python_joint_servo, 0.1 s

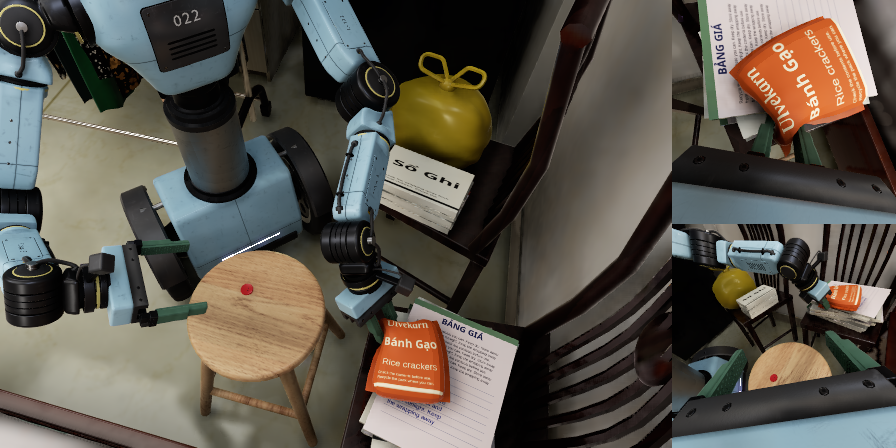R joints 24 33 -8 99 -83 84 -59, 461 -178 709, 13 90 -41, 99 -13 3, 110. L joints 63 6 -72 52 32 -67 64, 654 87 560, 52 11 -85, 24 -97 2, 25. Torso joints 20. Camera 874 -159 1387, -47 29 -83, 51 86 1
right.servo_j([0.427, 0.571, -0.142, 1.719, -1.457, 1.462, -1.024])
right.gripper.move(0.110)
left.servo_j([1.099, 0.105, -1.252, 0.902, 0.557, -1.175, 1.113])
left.gripper.move(0.025)
torso.move(0.020)

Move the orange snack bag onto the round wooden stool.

left.servo_j([1.129, 0.125, -1.269, 0.944, 0.591, -1.208, 1.123])
left.gripper.move(0.021)
